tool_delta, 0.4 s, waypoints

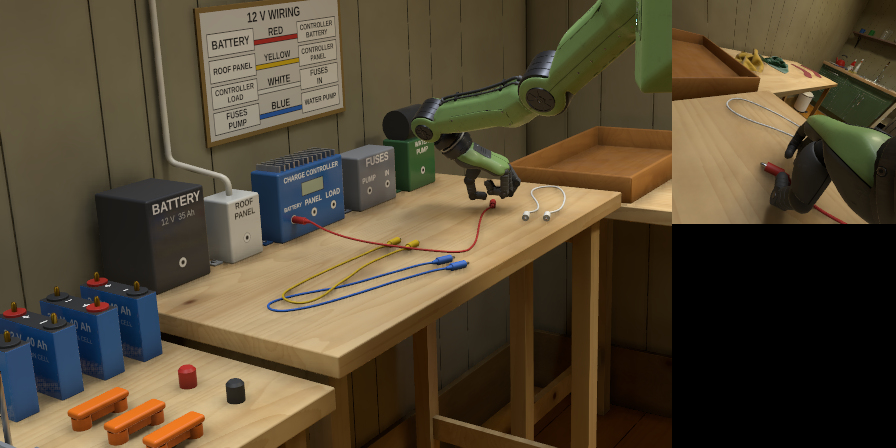R 294 514 1956, 10 97 21, 98 -6 -18, 13, tips 18 27 107, 17 67 108, 6 44 74, -10 41 66. Base. Camera 530, -2 27 96, 100 6 0

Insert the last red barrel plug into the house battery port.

R504498523506504497499t500500500m500500500r500500500 B500500500
